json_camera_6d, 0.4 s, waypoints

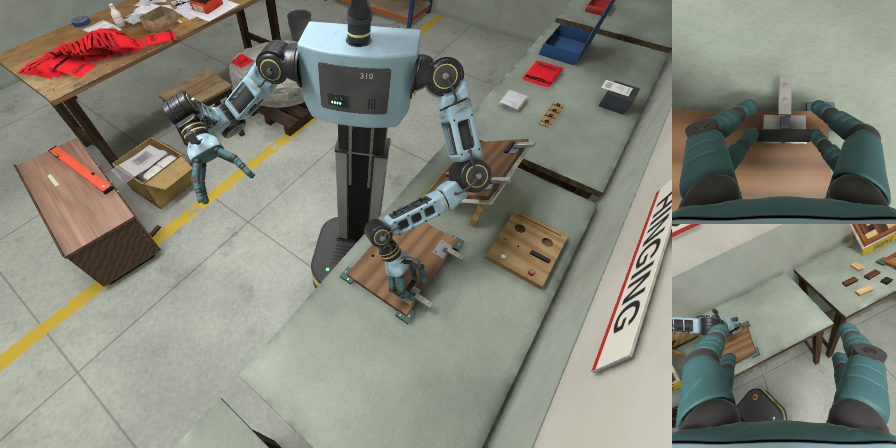R -275 -97 882, 51 86 0, -86 50 -7, 112, tips 19 -66 131, 19 66 131, -19 66 131, -19 -66 131. L 235 194 1083, 53 76 38, -62 65 -44, 56, tips 18 36 131, 19 -36 131, -19 -38 131, -19 37 131. Base. Camera 1067, -3 -58 -81
{"right": {"position": [-0.275, -0.097, 0.882], "rotation": [0.054, -0.037, -0.998, -0.861, 0.505, -0.065], "gripper": 0.112, "thumb": [0.019, -0.066, 0.131], "index": [0.019, 0.066, 0.131], "middle": [-0.019, 0.066, 0.131], "ring": [-0.019, -0.066, 0.131]}, "left": {"position": [0.235, 0.194, 1.083], "rotation": [0.580, 0.003, -0.815, -0.623, 0.646, -0.441], "gripper": 0.056, "thumb": [0.018, 0.036, 0.131], "index": [0.019, -0.036, 0.131], "middle": [-0.019, -0.038, 0.131], "ring": [-0.019, 0.037, 0.131]}, "base": [0.000, 0.000, 0.000]}

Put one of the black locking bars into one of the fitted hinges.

{"right": {"position": [-0.275, -0.097, 0.882], "rotation": [0.055, -0.037, -0.998, -0.861, 0.504, -0.066], "gripper": 0.112, "thumb": [0.019, -0.066, 0.131], "index": [0.019, 0.066, 0.131], "middle": [-0.019, 0.066, 0.131], "ring": [-0.019, -0.066, 0.131]}, "left": {"position": [0.233, 0.198, 1.090], "rotation": [0.584, 0.002, -0.812, -0.623, 0.642, -0.447], "gripper": 0.056, "thumb": [0.018, 0.036, 0.131], "index": [0.019, -0.036, 0.131], "middle": [-0.019, -0.018, 0.128], "ring": [-0.019, 0.020, 0.128]}, "base": [0.000, 0.000, 0.000]}
